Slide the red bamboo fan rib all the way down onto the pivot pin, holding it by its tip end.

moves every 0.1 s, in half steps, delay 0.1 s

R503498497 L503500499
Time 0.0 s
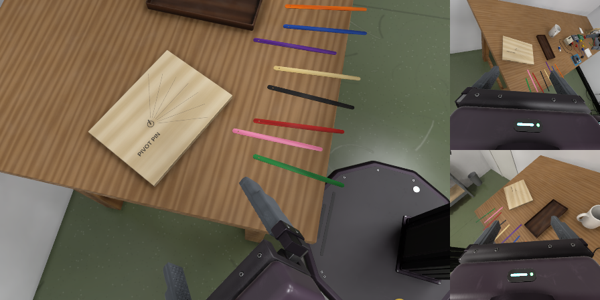C570 R521602415442559444440515578110e632569419 L494593268466560572565460564110e557590168

R503496497
R503492497e500494500 Le500498500
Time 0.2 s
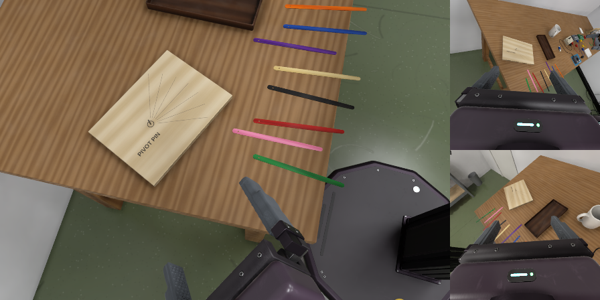C570 R521602415442559444440515578110e632569419 L494594269466560572565460564110e557590168

R503486497e500486500 Le502496501
R503478497e499478502 L501500496e504494501
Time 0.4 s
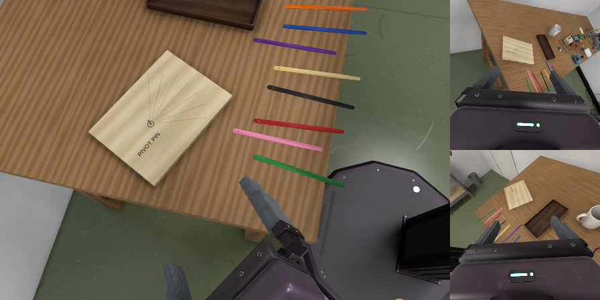C570 R521601415442559444440515578110e632569419 L494594269466560572565460564110e557590168

R505472498e497472501 Le506494502
R503468499e497468501 Le507494503
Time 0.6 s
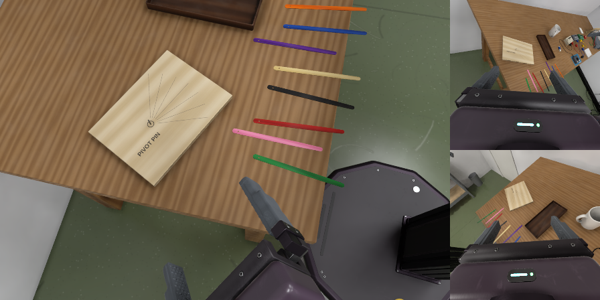C570 R521598415442559444440516578110e632565419 L494594268466560572565460564110e558590169

R503464499e498464499 Le507490503
R503462497e500462500 Le510488502
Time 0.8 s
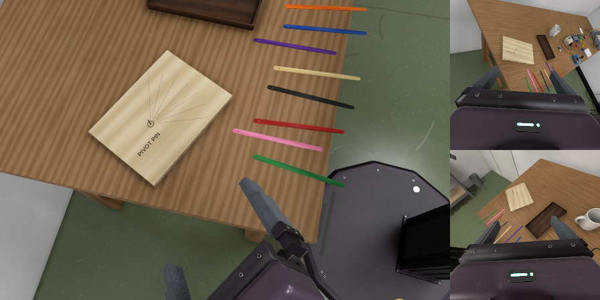C570 R521594415442559444440515578110e632561419 L494594268466560572565460564110e559589169

R503460497e500462500 L503500499e511488504
R503458497e497460501 Le511486504
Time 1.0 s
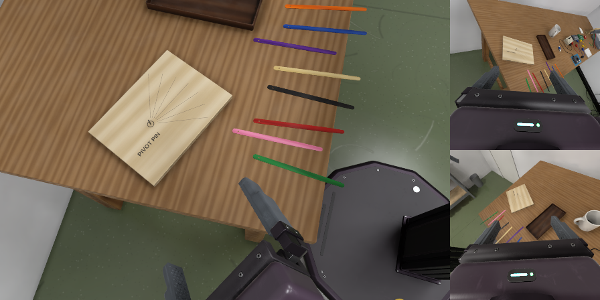C570 R521591415442559444440515578110e632559419 L494594268466560572565460564110e560588169

R503460497e499460502 Le514484503
R503462497e500462500 Le514484503
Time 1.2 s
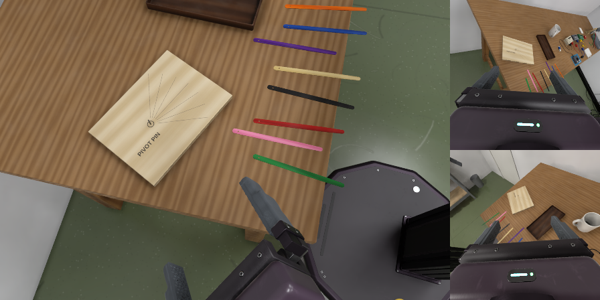C570 R521585415442559444440515578110e632552419 L494594269466560572565460564110e562586170

R503466497e500466500 Le512484503
R503470497e500472500 Le510484502
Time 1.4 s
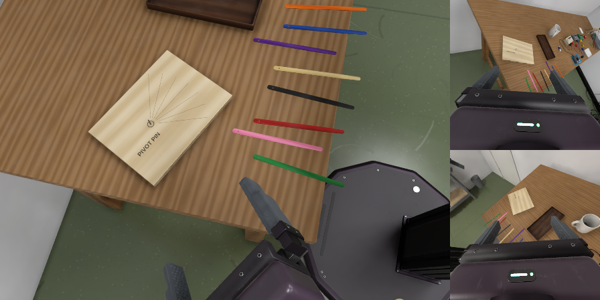C570 R521581415442559444440515578110e632548419 L494594269466560572565460564110e563585170

R503476497e499478502 L503496497e507486503
R503482497e499484502 Le504490501
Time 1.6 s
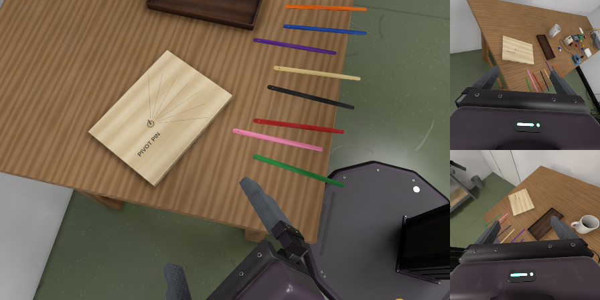C570 R521579415442559444440515578110e632546419 L494594269466560572565460564110e564584171

R505488498
hold
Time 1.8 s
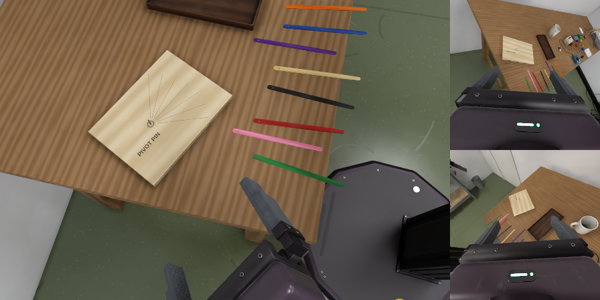C570 R521578415442559444440515578110e632544419 L494594268466560572565460564110e565583171

L501498498
hold
hold
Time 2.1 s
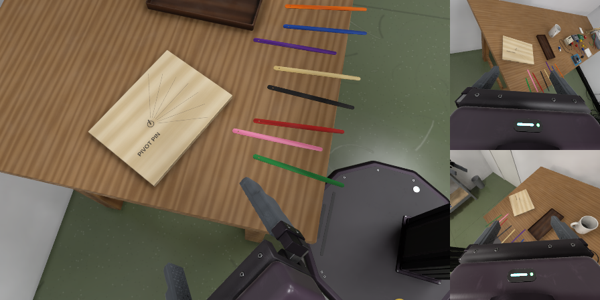C570 R521577415442559444440516578110e632544419 L494594269466560572565460564110e565583171

L507510514499498502460
L515526532497496501460
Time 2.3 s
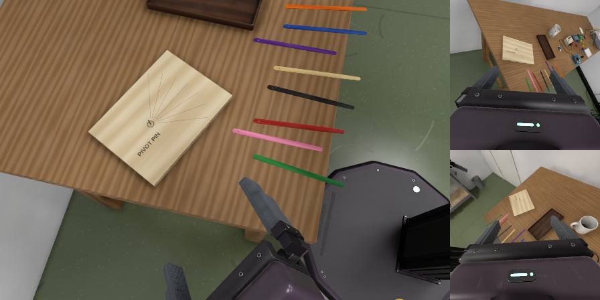C570 R521577415442559444440515578110e632544419 L494594269466560572565460564110e564583171

L522542552495492502460
R503500499 L522550563494488504460
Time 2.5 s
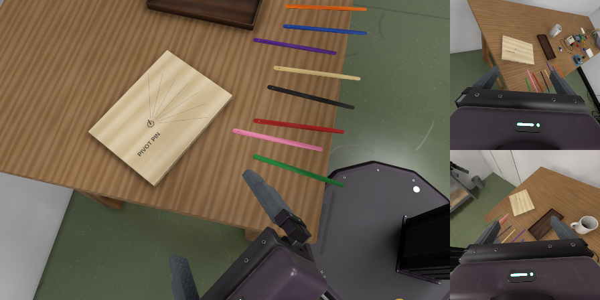C570 R521577415442559444440515578110e632544419 L496598274464561570564461566099e563580170

L519540550496488505460e468478505
L514530529497490503460e477564532
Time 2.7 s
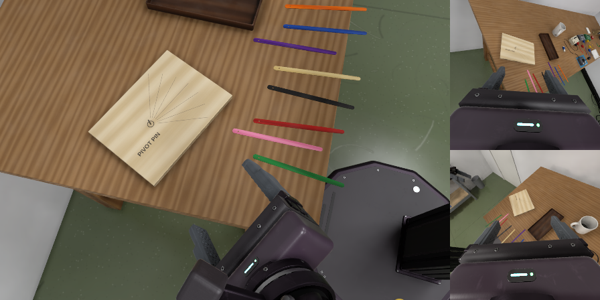C570 R521577415442559444440515578110e632544419 L498604281460563567561464570070e559577170

L513522522497492503461e480632565
L514520525497494503500e483640586
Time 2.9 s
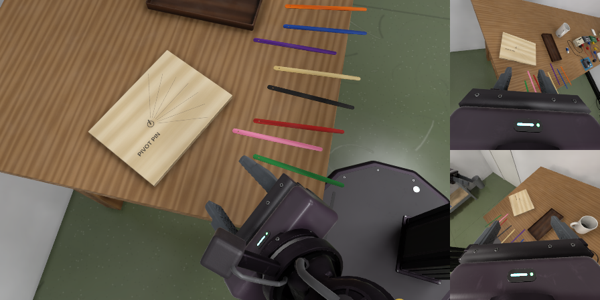C570 R521578415442559444440515578110e632544419 L499606284457563565559465573041e558591177

L512520529497496503500e488608585
L515528534495492502500e492588585
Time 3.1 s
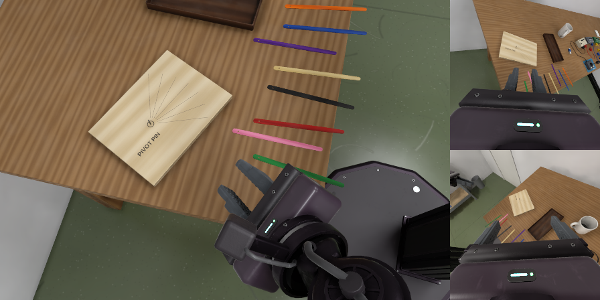C570 R521577415442559444440515578110e632544419 L500609287455563563558467574024e557603186

R503498497 L523542550491486505500e490568580
L530550561489482506500e481538553
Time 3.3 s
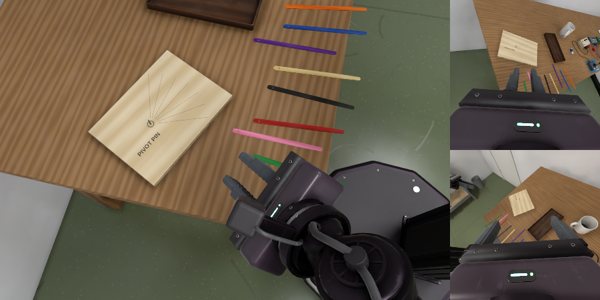C570 R521578415442559444440515578110e632544419 L502612291452564560556469577024e556612195

L528548550491484507500e488514530
L526540536491486505500e496508511
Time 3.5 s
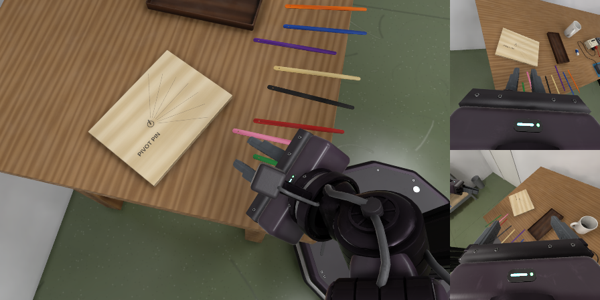C570 R521577415442559444440516578110e632544419 L505618299447565554551474582024e554613198

L528536533494486504500e476484495
L527532530494488504500e448456479
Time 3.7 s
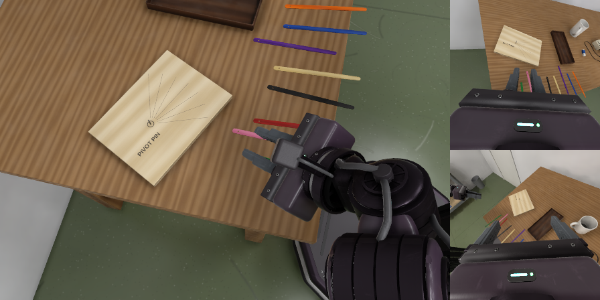C570 R521578415442559444440516578110e632544419 L507621302444566550549477584024e554614199

L524530520495490502500e427440484
L522528515495490502500e413436502
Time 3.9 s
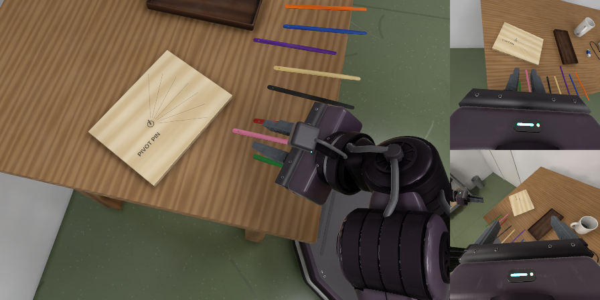C570 R521577415442559444440515578110e632544419 L511626306440566545544480588024e544606196

L520528514495490502500e414446522
L522530515495492502500e430464541
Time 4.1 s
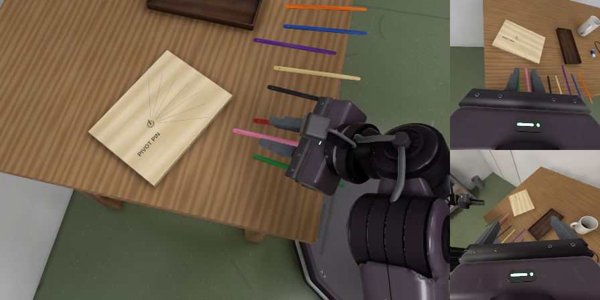C570 R521577415442559444440515578110e632544419 L513629308437566541541483590024e535600199

L538538524494490504500e434484573
L557554531491484505500e443510611
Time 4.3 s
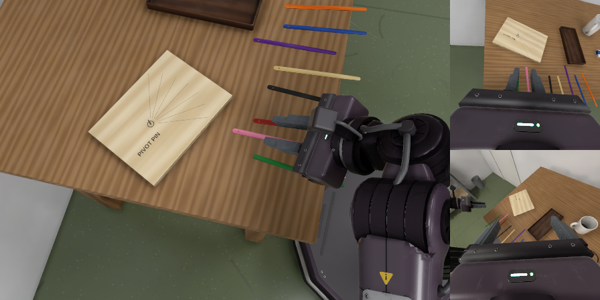C570 R521577415442559444440515578110e632544419 L515632310435566537537485592024e527597206

L570564534489480506500e469534627
L578566531487480506500e499548622
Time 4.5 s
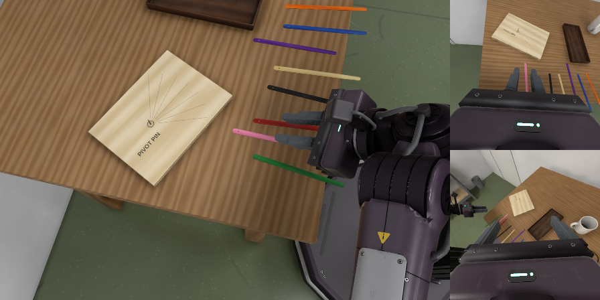C570 R521577415442559444440515578110e632544419 L522639314431566531531489594024e523600220

L580564525487482506500
L582562522490484504500
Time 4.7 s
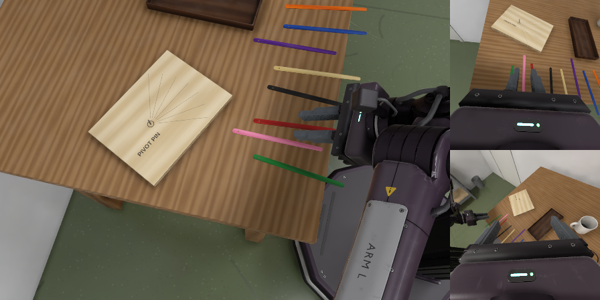C570 R521578415442559444440516578110e632544419 L530646318428565522524494597024e525606233

L580560521494488504500
L577558522495490502500
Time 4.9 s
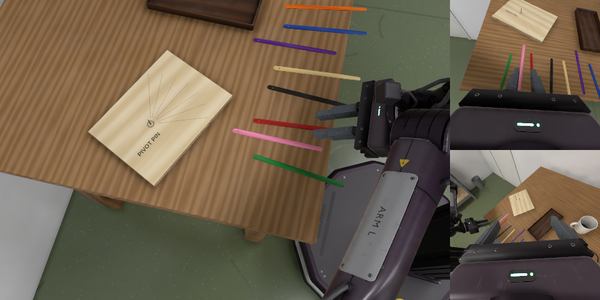C570 R521577415442559444440516578110e632544419 L537651320426565517520498598024e527608238

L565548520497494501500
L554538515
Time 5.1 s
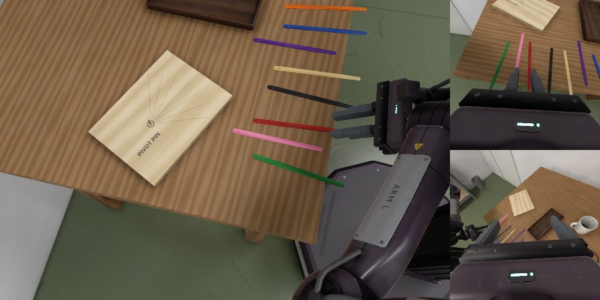C570 R521577415442559444440515578110e632544419 L547659324424564512515500599024e533614250

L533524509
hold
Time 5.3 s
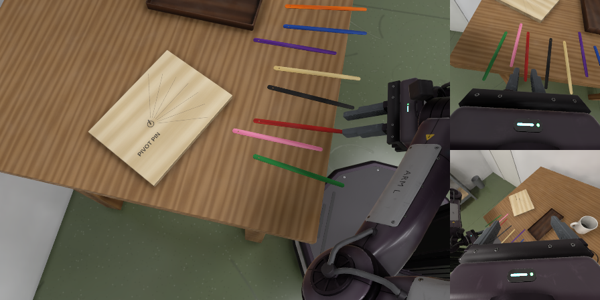C570 R521577415442559444440515578110e632544419 L552663325424564511515500599024e536615253

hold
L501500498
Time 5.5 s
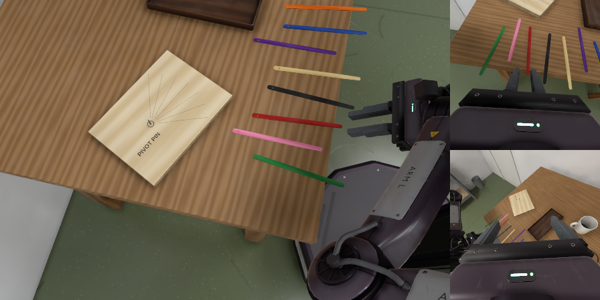C570 R521577415442559444440515578110e632544419 L553663325424564512515500599024e536615253

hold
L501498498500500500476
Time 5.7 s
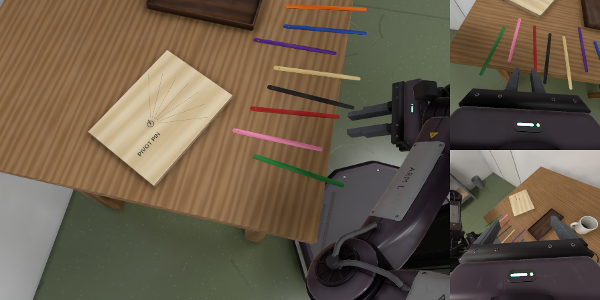C570 R521577415442559444440515578110e632544419 L553663326424564512515500599024e536615253

L489498500
L472498506499500497500
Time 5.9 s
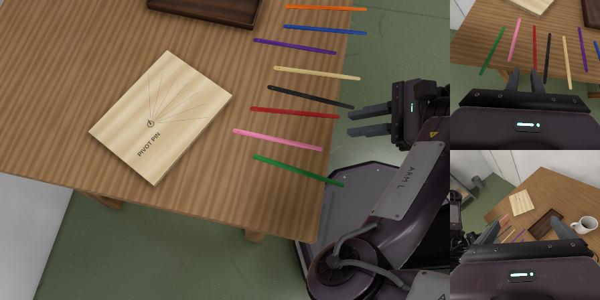C570 R521577415442559444440516578110e632544419 L552663326424564512515500599024e535614253

L448498512500500496500
L426496518498498493500
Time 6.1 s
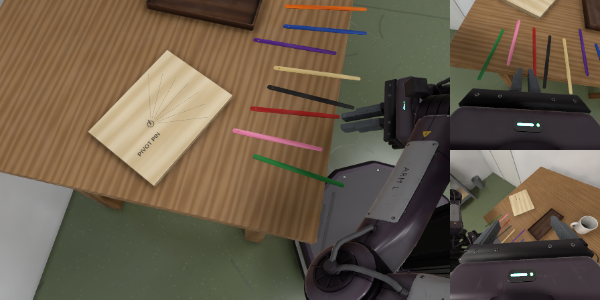C570 R521577415442559444440515578110e632544419 L546663327425566511515500599000e534614251

L409496522497498490500
L406496525498498488500
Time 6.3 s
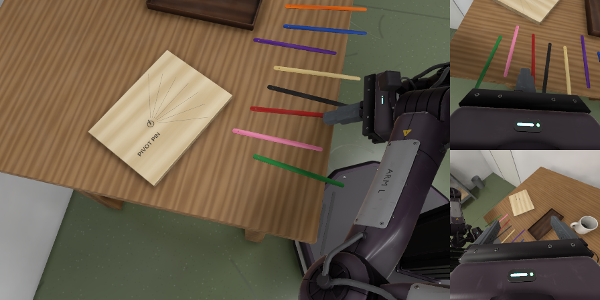C570 R521577415442559444440515578110e632544419 L539663329427568510514501599000e533613249

L406496525500498489500
L409494524500498489500
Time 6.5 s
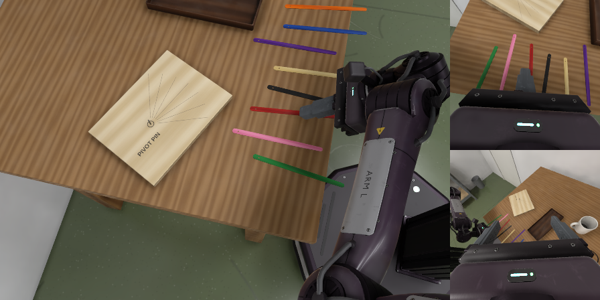C570 R521577415442559444440516578110e632544419 L526663333431572508513501599000e532613245

L416496521
L424498519501500496500
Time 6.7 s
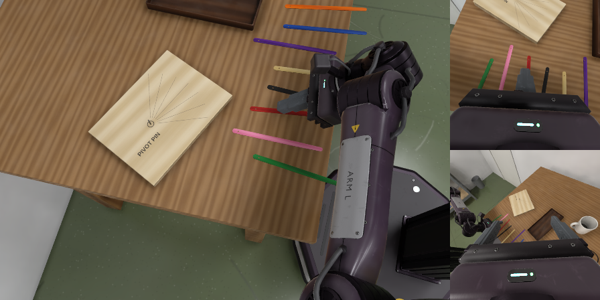C570 R521577415442559444440516578110e632544419 L516663335433574508512501599000e532613245

L433502517501500498500
L445510513
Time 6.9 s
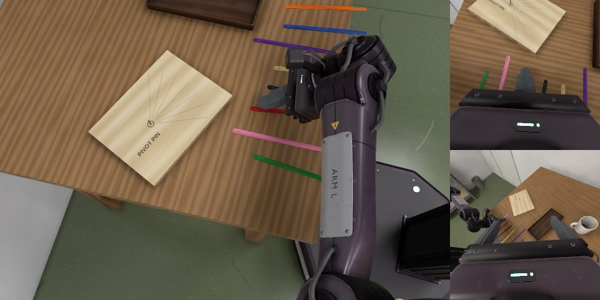C570 R521577415442559444440516578110e632544419 L510663337434574508512501599000e531613245

L464520509
L483528504
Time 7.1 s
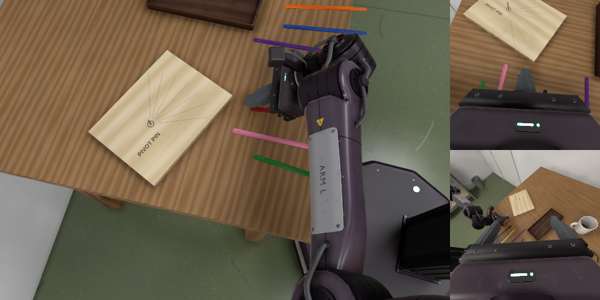C570 R521577415442559444440516578110e632544419 L504665339434574507512501599000e530611247

L496528500
L501522498
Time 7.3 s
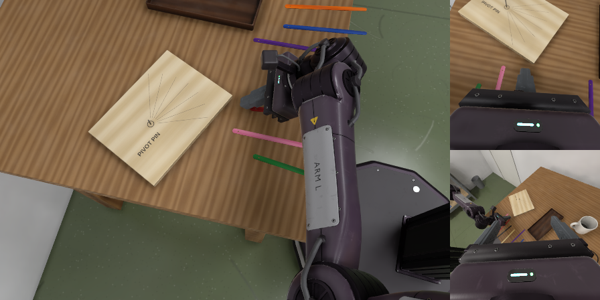C570 R521577415442559444440516578110e632544419 L503669339433574508512501599000e529610248

L508512497
L514502497
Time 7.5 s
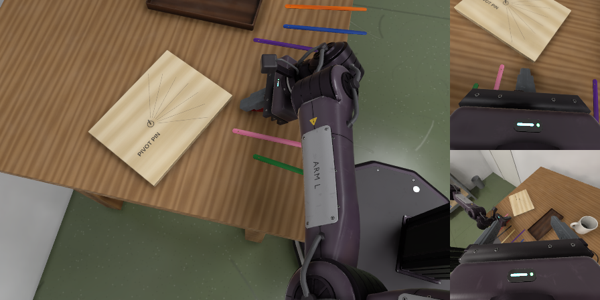C570 R521577415442559444440516578110e632544419 L503670339433574508512501599000e529610248

L522502498
L529502497
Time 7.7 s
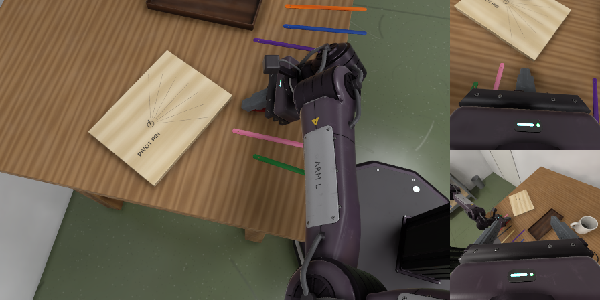C570 R521577415442559444440516578110e632544419 L505670339433574508512500599000e529610248

L529502497
L523502496
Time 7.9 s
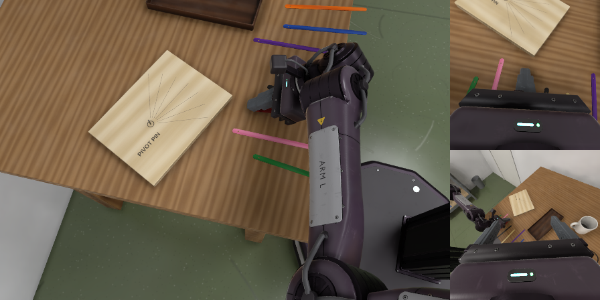C570 R521577415442559444440516578110e632544419 L507670339433574508512500599000e529610248

L514492497
L507478498
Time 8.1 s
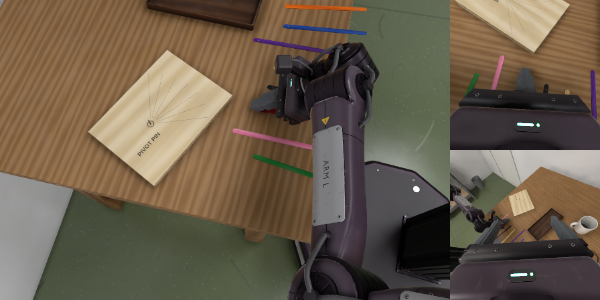C570 R521577415442559444440516578110e632544419 L510670339434574508513501599000e530611248

L498474499
hold
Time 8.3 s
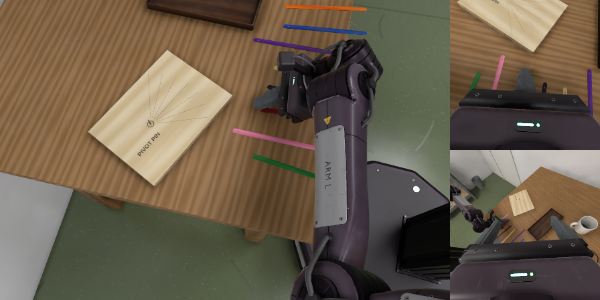C570 R521577415442559444440516578110e632544419 L509667339434574508512501599000e530611248

L499496497
hold
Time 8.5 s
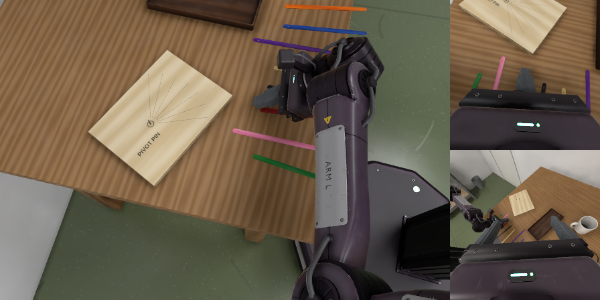C570 R521577415442559444440515578110e632544419 L509667339434574508512501599000e531611248

hold
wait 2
L503496497
